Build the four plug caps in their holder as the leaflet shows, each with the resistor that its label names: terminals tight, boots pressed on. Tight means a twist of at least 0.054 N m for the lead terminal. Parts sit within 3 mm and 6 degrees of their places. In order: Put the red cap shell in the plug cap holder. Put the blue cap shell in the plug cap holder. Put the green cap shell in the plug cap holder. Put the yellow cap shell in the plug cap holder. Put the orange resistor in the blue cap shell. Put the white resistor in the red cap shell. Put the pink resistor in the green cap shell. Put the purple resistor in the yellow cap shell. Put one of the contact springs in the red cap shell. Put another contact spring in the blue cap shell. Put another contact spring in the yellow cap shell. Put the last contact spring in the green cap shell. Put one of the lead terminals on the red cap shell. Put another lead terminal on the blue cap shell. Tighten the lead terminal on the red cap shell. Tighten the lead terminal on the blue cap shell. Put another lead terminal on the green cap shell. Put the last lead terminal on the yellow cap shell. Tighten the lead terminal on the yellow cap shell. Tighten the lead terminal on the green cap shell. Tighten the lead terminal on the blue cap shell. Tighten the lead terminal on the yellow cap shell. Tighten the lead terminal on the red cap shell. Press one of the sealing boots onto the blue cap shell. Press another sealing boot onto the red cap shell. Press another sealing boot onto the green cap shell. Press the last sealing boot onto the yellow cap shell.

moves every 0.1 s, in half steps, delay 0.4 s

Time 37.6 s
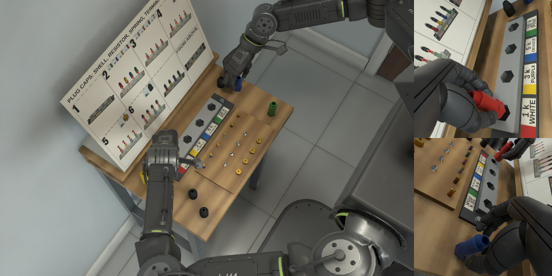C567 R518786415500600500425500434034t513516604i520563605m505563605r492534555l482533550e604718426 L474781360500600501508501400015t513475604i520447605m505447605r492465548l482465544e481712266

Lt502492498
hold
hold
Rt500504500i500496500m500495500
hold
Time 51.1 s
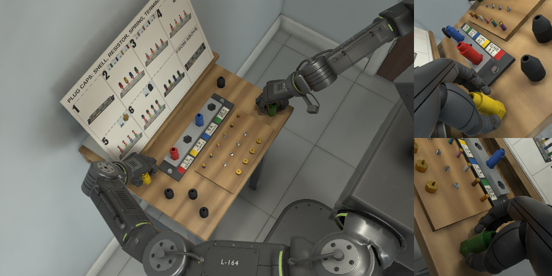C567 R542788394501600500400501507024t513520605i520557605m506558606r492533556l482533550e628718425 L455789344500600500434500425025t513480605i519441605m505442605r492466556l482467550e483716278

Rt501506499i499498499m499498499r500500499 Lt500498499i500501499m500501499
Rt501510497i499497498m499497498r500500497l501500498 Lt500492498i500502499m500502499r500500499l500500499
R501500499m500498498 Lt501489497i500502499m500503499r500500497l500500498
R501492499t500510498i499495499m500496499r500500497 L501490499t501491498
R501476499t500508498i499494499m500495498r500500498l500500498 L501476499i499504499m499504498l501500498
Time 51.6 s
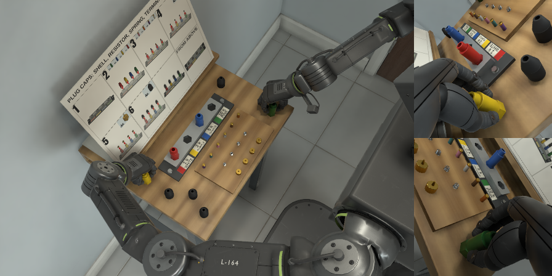C567 R542788394501600500400500507017t512522605i520552606m506552606r492533556l482533550e628718425 L455789344500600500434500425017t513477605i520448606m506447606r492466556l482467550e483716278

R501454499r500500498 L501450499r499500498l501500498
R501432499r500500498l500500498 L501420499r499500498
R496430499500498500500 L503398500
R484446498 L510388504500494500500r500500498l500500498e479444462
R458468499500494500500m500496499r500501498l500501499e462498509 L525402520500482500500
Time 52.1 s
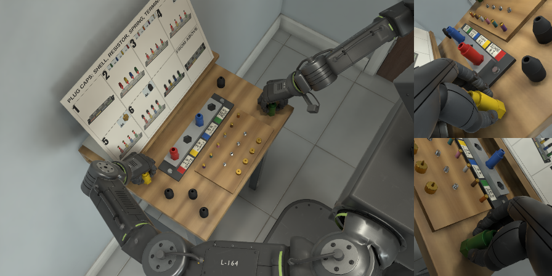C567 R542786394501600500400500507015t512524605i520552606m505552606r492533552l482533547e628717425 L455787344500600500434500425015t513475604i520447605m505446605r492466553l483467548e482715277

R424486505500492500500e431514506 L546428542500464500500
R392494507500488500500e402524503 L568458567500444497500
R368498508500484500500e383526497 L587480586500426497500r500499499l500499499
R360498508501484501500r499501499l500501499 L598494597501418499500
R357496508500484503500 L602502599503416500500
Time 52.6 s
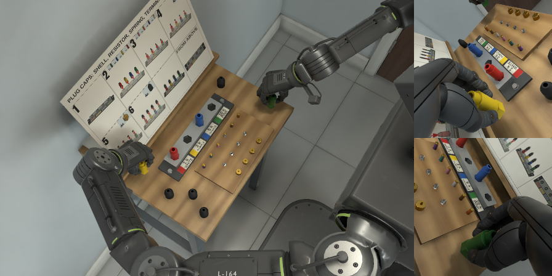C567 R537776394501600500400501505015t512524605i520551606m505552605r492534549l482534545e624714427 L457767346499600500439499421015t513475604i520447605m505447605r492466550l482467545e479705268

R374496508500486503500 L594516587504428499500
R401500507501488501500 L575536569506444497500t500493498m501503499r500499499l500499500
R436510503501492501500 L549556544504464499500
R466522500 L527574522
R487526498 L513572507
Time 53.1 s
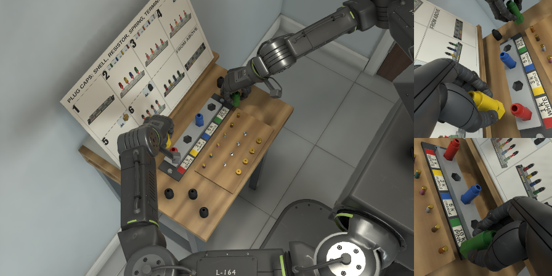C567 R510776397501600500400501494015t512524605i520551606m505552606r491535548l482535544e599719425 L474764365499600498488498401015t513475604i520447605m505447605r492465549l482466544e478700272

R499522499 L506558500501498501500
R501514499 L504536499
L501518499
hold
L501502499
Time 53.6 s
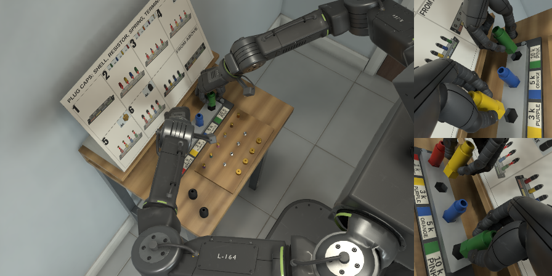C567 R499779397501600500401501489015t512524605i520551606m505552606r491535548l482535544e592720422 L482777372501600500508500400016t513475604i520447605m506446605r492465548l482465544e480708279

hold
hold
R507502499501498518500 L503504494515496507500
R511506497501496535500 L506508492531494512500
R513508496501496544500 L506510489539494515500
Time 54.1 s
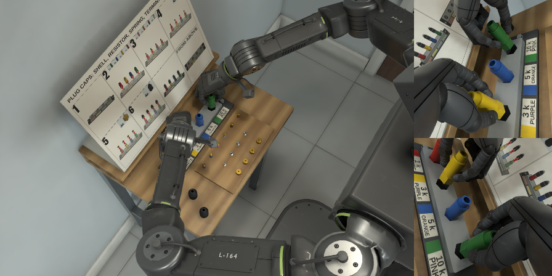C567 R499780397500600500401500490015t512524605i520551606m505552606r491535548l482535544e592721422 L482780372500600500509500400016t513475604i520447605m506446605r492465548l482465544e481710279

R514506495501496541500 L507510490537496515500
R509508494501498527500 L504512493524496510500
R506512497 L501514496
R501510499 L500512497
R503508500 L501508496
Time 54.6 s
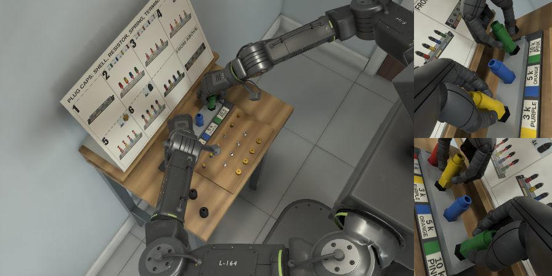C567 R499781397483598501402483488015t512524605i520551606m505552606r491535548l482535544e600725422 L483781372494599516511516402016t513475604i520447605m506446605r492465548l482465544e484718271

R509502497 L506502492
R514500497 L507500487t502493498
R511500497499500493500 L507500490494500497500
R504502499499500484500t499509498i500496499m500496498r500501500 L504500496487500493500
R494502500499500473500e455468514 L499502504478500488500
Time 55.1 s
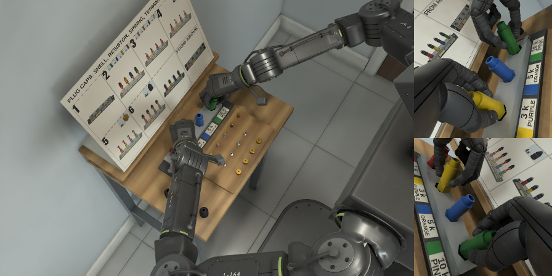C567 R500783397474597501404474487015t512524605i520551606m505552606r491535548l482535544e603728420 L483784371490597523512524404016t513475604i520447605m506446605r492465548l482465544e486722268

R489504500499500467500 L494504508470500487500
R486504500498500469500 L494504511470502487500
R487504498498500475500 L494504511475502488500
R492500497499498484500 L497500508485500493500
hold
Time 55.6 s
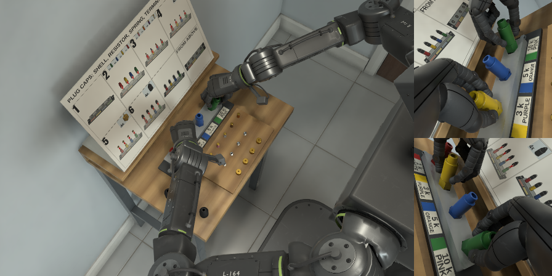C567 R501784397483599500402484488015t512524605i521552606m505553605r491536548l482535544e598724422 L483784371495599515513516402016t514475604i520447605m506446605r492465548l482465544e483717272

R499496499500500497500
Rt502508498i499495498
R500498500
Lt499493498
R501500499 L501502499
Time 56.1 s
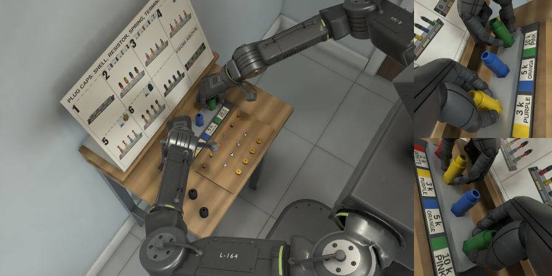C567 R499785397498600499401497487015t511524605i521551606m506553605r491536548l482535544e592721422 L482785372501600502513501401016t514475604i520447605m506446605r492465548l482465544e482713279

R503504497 L501504499
R503508497 L503506497
R501508499 L501506499
L501506499
R501502499
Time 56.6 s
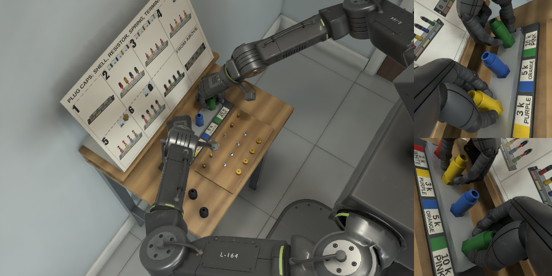C567 R499785397498600499401498487015t512524605i521551605m506552605r491536548l482535544e592721422 L482786372501600502513501401016t513475604i520447605m506446605r492465548l482465544e482713279

hold
hold
hold
hold
Rt501507498i499497499m500497499 Lt501495499m500503499
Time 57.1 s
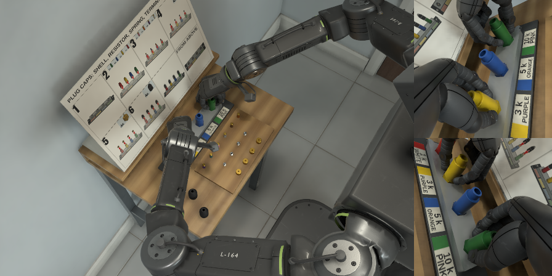C567 R499786397498600499401498487015t512524605i521551605m505552605r491536548l482535544e592722422 L482787372501600502513502401016t513475604i520447605m506446605r492465548l482465544e482714280

Rt500502500i500499500m500499500 Lt500498500i500501500m500501500
Rt500499500i500501500m500501500 Lt500501500i500499500m500499500
Rt500499500i500501500m500501500 Lt500501500i500498500m500498500
Rt500498500i500502500m500502500 Lt500502500i500498500m500498500
Rt500498500i500502500m500503500 Lt500502500i500497500m500497500
Rt500495500i500507500m500506500r500500501l500500501 Lt500505500i500494500m500495500r500500501l500500501
Rt501494500i499509500m500508500r500499504l500499503 Lt500506500i500493500m500494500r500500503
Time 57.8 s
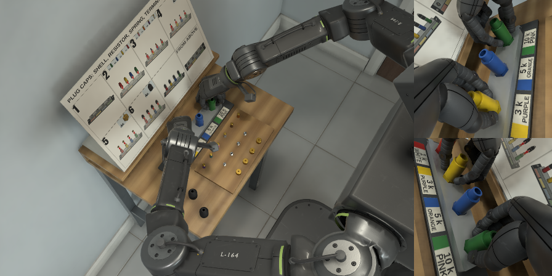C567 R499786397498600499401498487018t512522605i521552605m506553606r491536548l482535544e592722422 L482787372501600502513501401018t513477604i520446605m506445605r492465548l482465544e482714280

Ll501502503
Rr500499505l501498504 Lt500503500r500500503
Rr500498503 Ll500501503
Rr500499503l501499502 Lr500500502
R501496499l500500502 L501496499
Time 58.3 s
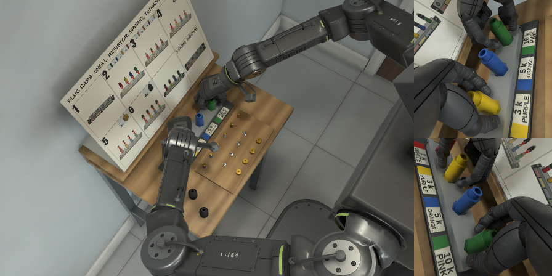C567 R499786397498600499401498487032t512516605i520561606m506561606r491535551l482534546e592722422 L482787372501600502513501401031t513482604i520438605m506438605r492465551l482466546e482714280

R501484499t500501500 L503484497r500500502l500500501e494486503
R501466499 L503466497l500500501
R501438499 L501440499r500501501
R503418497 L506424500l501500501
R513422493 L520432500500496500500r500501501
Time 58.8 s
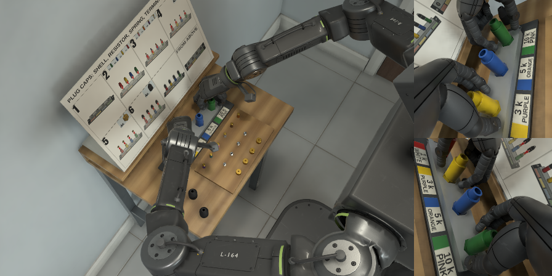C567 R499786397498600499401498487034t513515605i520562606m506563606r492534555l482533550e592722422 L482786372501600502513501401033t512484604i520438605m506438605r492465554l482467549e482713280

R527442490501502499500 L541452502499492499500
R557470481500508497500 L575476508497482500500
R582490473500512497500 L604490513497476500500
R592514469500512497500e564504508 L617504514499472501500
R587534471500512497500 L612514514499472501500
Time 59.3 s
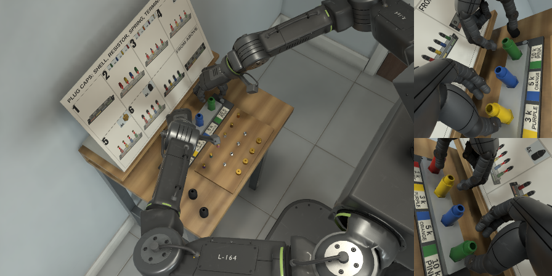C567 R501772396498600500401498488033t513516605i520562606m506563606r492534555l482533550e594717425 L485774372501600502515501401033t512484604i520438605m506438605r492466555l482467550e480708277

R560552478 L580532511499480501500
R533560488 L548546506500488500500e524538527
R511550494 L521548502
R504534496 L509538497
R501516496 L503524497
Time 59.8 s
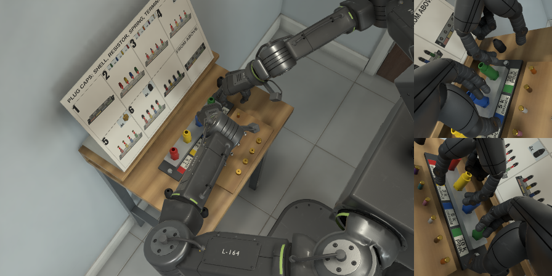C567 R517775392499600500400499496033t513516605i520562606m506563606r492534555l482533550e606718426 L506775375500600500532500405033t512484604i520438605m506438605r492466555l483467550e485717284

hold
hold
hold
hold
L500498497
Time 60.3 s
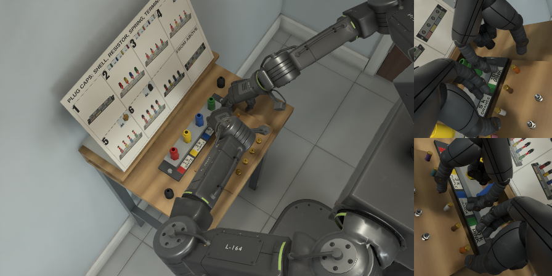C567 R518783391500600500400500496033t513516605i520562606m506563606r492534555l482533550e607721425 L508783376500600500534500406033t512484604i520438605m506438605r492466555l483467550e487721286

R501500499t500504500i500497500m500496500 L500500497t500497500i500503500m500503500
R501510499t500506500i500494500m500494500 L500508497t500495500i500505500m500505500
R501522499501500499500m500494500 L500520497i500505500
R500528497t500505499i500497499m500497499 L500526497500498503500t500496500i500504500m500504500
R500526497t501515496i499493498m499493497r500500498l500500498 L500526497t501492498i500505499m499504499r500500499
R500522497t500503499i500498499m500498499r500501500l501500500 L500522497t500499500i500502500m500502500r499500500
R501518499t500507498i499496499m500496499r500500499l500500499 L500516497500500500500t500494499i500504499m500503499
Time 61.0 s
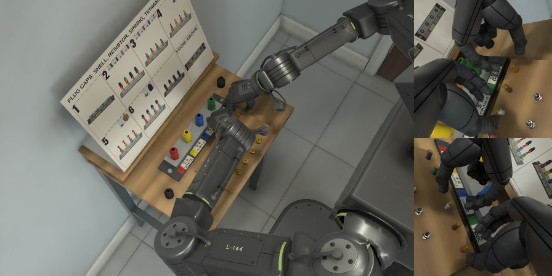C567 R518784391500600500400500496024t513521605i520558606m506557606r492534555l482533550e607722425 L508784376500600500534500406025t513480604i520442605m506442605r492466555l483467550e487722286

Rt499493502i500502501m500503501r500500501l500500501 L501510496t501486496i499508498m500507498r500500498l500500498
Rm500503501 Lt500502500i500499500m500499500r501500500l500500501
L501500499m500497501r500500501l500500501
Lt499509503l500500501
hold
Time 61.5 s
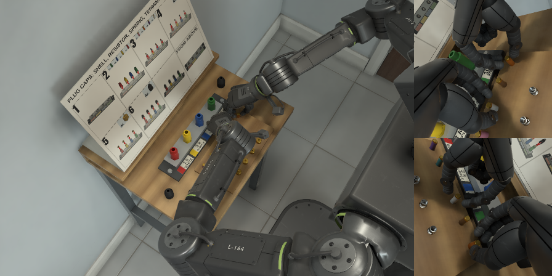C567 R518789391501600500400501496011t513529603i519553604m505553604r492534555l482533549e607724423 L508789376499600500535500406010t513471603i520449604m505447604r491466555l482467550e489724286

hold
Rt500502500i500499500m500499500 Lt500497500i500501500m500501500
Rt500506500i500496500m500496500 Lt500493499i500504500m500504500
hold
Rt500505500i500496500m500496500 Lt500495500i500504500m500505500
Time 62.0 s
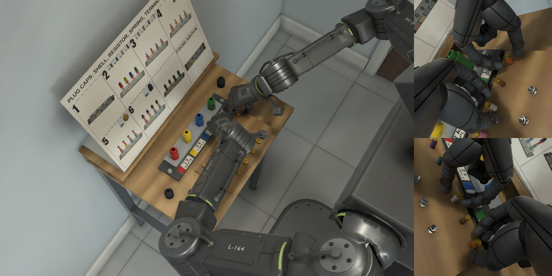C567 R518789391500600500400500496019t512523605i519555605m505556605r492534555l482533550e607724423 L508789376500600500535500406019t513477605i520445605m505445605r491466556l482467550e489724286

Rt500505500i500496500m500495500 Lt500497500i500504500m500505500
Rt500505500i500496500 Lt500497500i500504500m500505500
Rt500505500i500496500m500495500 Lt500496500i500504500m500505500
Rt500505500i500495500m500495500 Lt500496500i500504500m500505500
Rt500500499i501500500m500495500 Lt500501500i500505500m500503500
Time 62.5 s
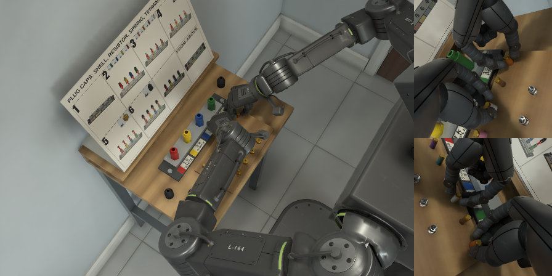C567 R518789391500600500400500496007t512530605i520550605m505550605r492534555l482533550e607724423 L508789376500600500535500406007t513470604i520450605m505450605r491466556l482467550e489724286

R501486499t501504499i500498500m500499500 L500488497t500497498i500501499m500501499r500500499l500500499
R500470497t501506498i499498499m500500499r500500499l500500499 L500472497r500500498l500500498
R500440497i499497499r500500498l500500498 L501440499
R500414497i499496498 L500412497r500500498e475456500
R486398494500502500500 L489396491e468442493
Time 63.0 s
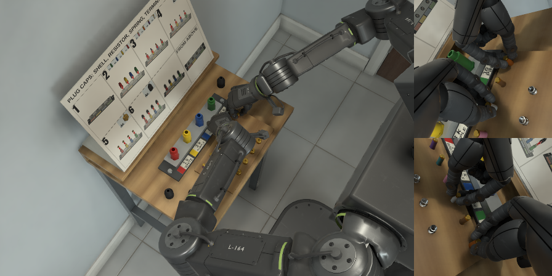C567 R518789391500600500400500496001t512532605i521548606m505545606r492534555l482533550e607724423 L508789376500600500535500406002t513470605i520455606m506455606r491466555l482467550e489724286

R468394490500504500500 L472394483500498500500e465436478
R432416482500508500500 L438416468500494500500
R400444475500512500500e397496483 L407444454500492500500
R383472472500512500500 L382472442500490500500
R383486472501512499500 L371486436500488500500
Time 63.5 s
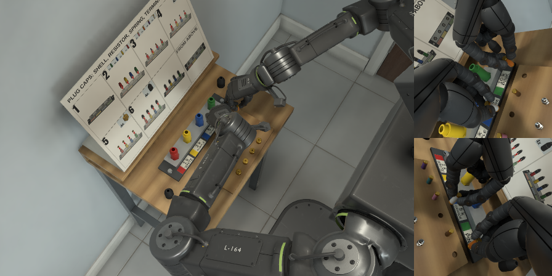C567 R516772391500600500400500497001t512534605i520548605m505546605r492534553l482533548e605718426 L506772375499600500535500406002t513468604i520453605m506454605r491466553l482467548e484716284

R410500476501510501500 L379494442500490500500
R442508484501508501500 L399498451500490500500e494474448
R472520491 L431508467
R492528497 L462518481
R500526500 L485526490
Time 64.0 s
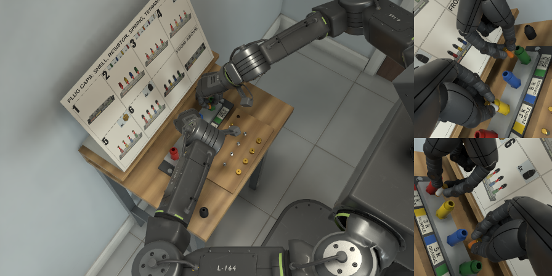C567 R494765386501600500400501505001t512534605i520547605m505546605r492534553l482533548e584718421 L483765364500600500542500409002t513468604i520453605m506454605r491466553l482467548e479707269

L496524496
L500518497
hold
hold
hold
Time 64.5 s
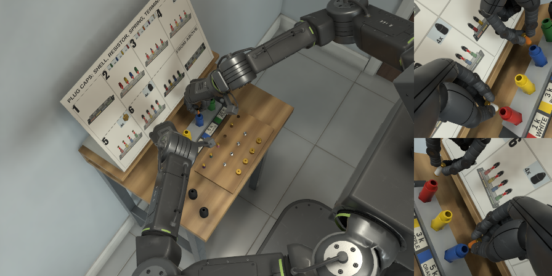C567 R491770385501600500400501507001t512534605i520547605m505546605r492534553l482533548e581721418 L474768359500600500544500410002t513468604i520453605m506454605r491466553l482467548e479707265

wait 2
R503504500 L500504503
R504510499 L499508504
R506512500 L499512504
R503510500 L500510503
R503510500 L503510500
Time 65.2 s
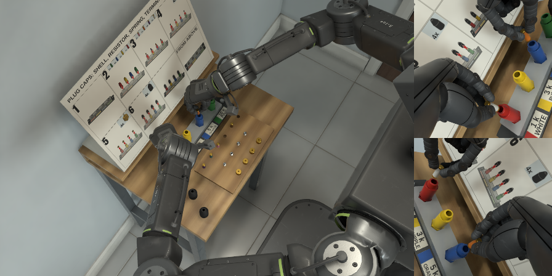C567 R491770385500600500400500507001t512534605i520547605m505546605r492534553l482533548e581721418 L474770359500600500544500410002t513468604i520453605m506454605r491466553l482467548e480707265

R501510499 L503510500
R501510499 L501510499
R501508499 L501510499
R503510500 L501510499
R503512500 L501510499
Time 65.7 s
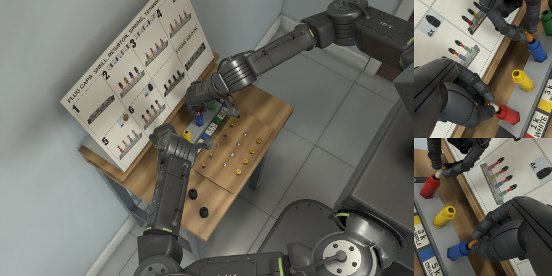C567 R491773385500600500400500507001t512534605i520547605m505546605r492534553l482533548e582722417 L473772360500600500544500410002t513468604i520453605m506454605r491466553l482467548e480709266

L501508499
hold
hold
hold
hold
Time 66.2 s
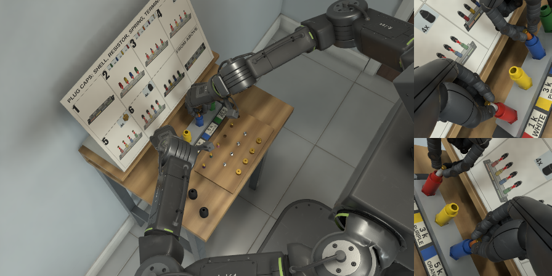C567 R491775385501600500400501507001t512534605i520547605m505546605r492534553l482533548e582723417 L473775360500600500544500410002t513468604i520453605m506454605r491466553l482467548e480710266

Rt501502500i500498500 Lt500499500
Rt500499500i500499500 Lt500499500i500501500m500501500
Ri500501500m500501500 Lt500501500i500499500m500499500
Rt500498500i500502500m500502500 Lt500502500i500498500m500498500
Rt500498500i500503500m500503500 Lt500503500i500497500m500497500
Rt500497500i500503500m500504500 Lt500503500i500496500m500496500
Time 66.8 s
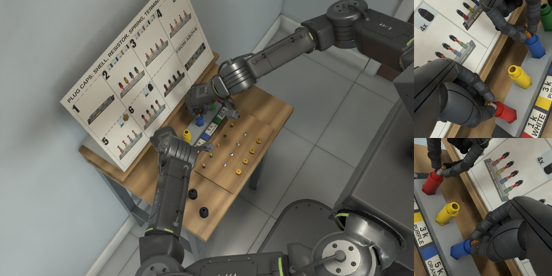C567 R491775385500600500400500507001t512533605i521548606m505546605r492534553l482533548e582723417 L473775360500600500544500410002t513468604i520453605m506454605r491466553l482467548e481710266

Rt500491499i500508499m500508500r500500501l500500501 Lt500506500i500494500m500492500r500500501l500500501
Ri499505499 Lr500500502
Rt501494500i499503500r500500502 Lt500504500
Rl501500501 Ll501500501
R501494499 L503494500r500500501
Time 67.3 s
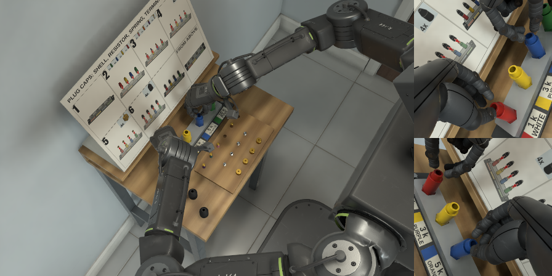C567 R491775385500600500400500507010t512529605i521552605m505551605r492534553l482533548e582723417 L473775360500600500544500410011t513472604i520448605m506449605r491466553l482467548e481710266

R501486499 L503486500
R506480494 L509478497
R511478486500498500500 L517476495500502500500
R526482466500494500500 L540482486500506500500
R545490443499488501500 L568490475500510500500t500501500
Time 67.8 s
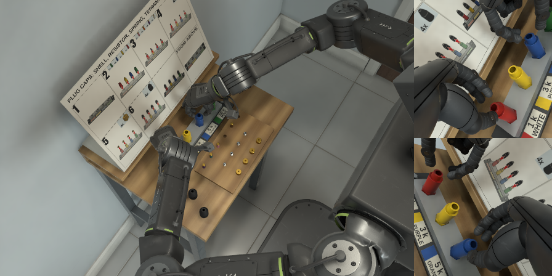C567 R491775385501600500400500507020t513523605i520555605m505556605r492534555l482533550e582723417 L473774360500600500544500410019t513476604i520445605m506444605r491466555l482467550e480710266

R556504426499486501500e518512502 L590502469500512500500e505508479
R560518424499486501500 L594516467500514500500e507514482
R550534437500488500500 L580534473499512499500
R532550458 L554552484
R517554478 L530556490
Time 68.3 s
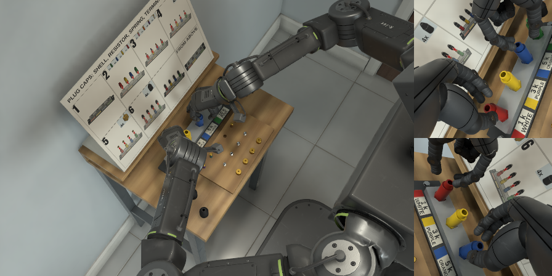C567 R497772377500600500400500502020t513523605i520555605m505556605r492534555l482533550e584724418 L483771357499600500540501408019t513477604i520445605m506444605r491466555l482467550e481710262

R507544490 L513546496501502499500
R503528497 L506530497
hold
R503504500
hold
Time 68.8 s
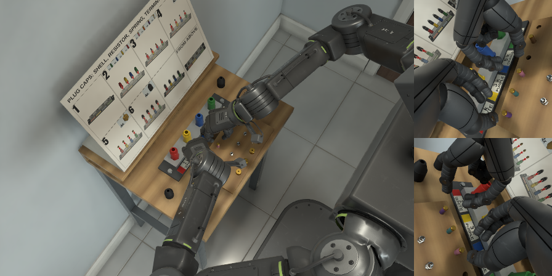C567 R503781368500600500400500497020t513523605i520555605m505556605r492534555l482533550e587729415 L493781353500600500535500406020t512477604i520445605m506444605r491466555l482467550e483715261

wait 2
R501510499 L501510499499500501500
R503520497500498500500 L501520499
R503528497 L501528499
R501526499 L501528499
R503522500 L501524499
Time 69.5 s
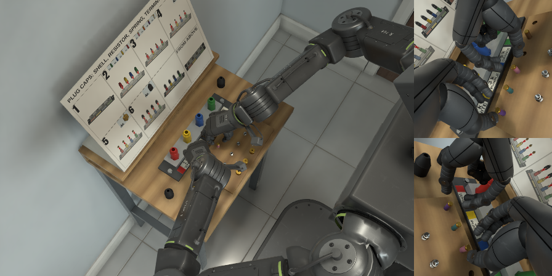C567 R503783368500600500400500497020t513523605i520555605m505556605r492534555l482533550e587729414 L494783353500600500535500406020t512477604i520445605m506444605r491466555l482467550e484716261

R503516500 L501518499
R503510500
hold
hold
hold
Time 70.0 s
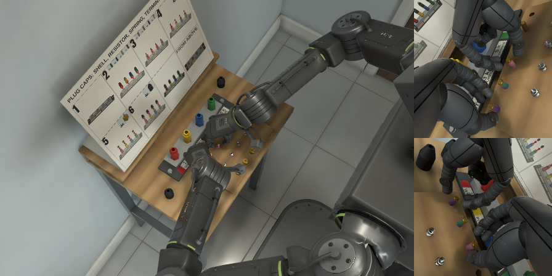C567 R504788368500600500400500496020t513523605i520555605m505556605r492534555l482533550e587731413 L493788353500600500535500406020t512477604i520445605m506444605r491466555l482467550e485719262

Rt500504500i500497500m500498500 Lt500499500i499502500m500503500
Rt500506500i500495500m500496500 Lt500496500i499504500m500505500
Rt500506500i500494500m500496500 Lm500505500
Rt500506500i500494500m500495500 Li500504500m500505500
Rt500505500i500494500m500495500 Lt500497500i500504500m500505500
Rt500506500i500494500m500495501 Lt500497501m500505500
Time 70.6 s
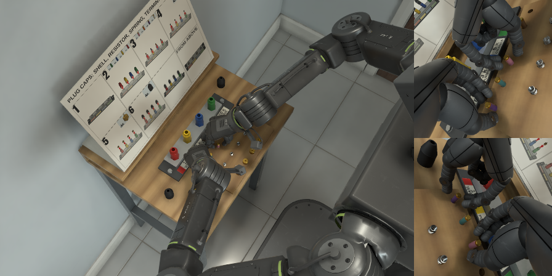C567 R504789368500600500400500496015t513525605i520553606m505554605r492534555l482533550e588732413 L494789353500600500535500406016t513476604i520447605m506447605r491466555l482467550e485720262

Rt500506499i500494499m500495500 Li500504501m500505500
Rt500501499i500499499m500495500 Lt500496500i500504500m500505500
Rt501505499i499496499m500498499 Lt500494500i500506500
Rt501506498i499497499r500500499l500500499 Lt500498499i500504499m499501499
R501496499r500500498l500500498 L503496500t500496499i500503499m499501499r500500499l500500499
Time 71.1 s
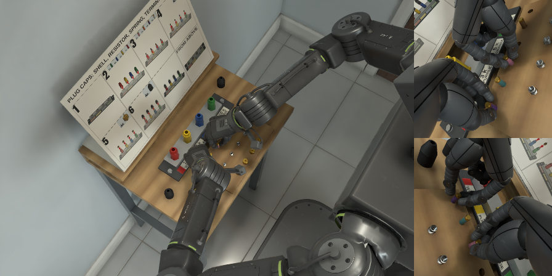C567 R504789368500600500400500496002t512532605i520546606m505547606r492534555l482533550e588732413 L494789353500600500535500406005t513471605i520452606m506454605r491466555l482467550e485719262

R501482499 L503484500r500500498
R501462499r500501498 L503462500t501496499i499501499l500500498
R501430501 L503430500i499502499e482460496
R501402504 L499402504
R498392524500502500500 L488390520500498500500
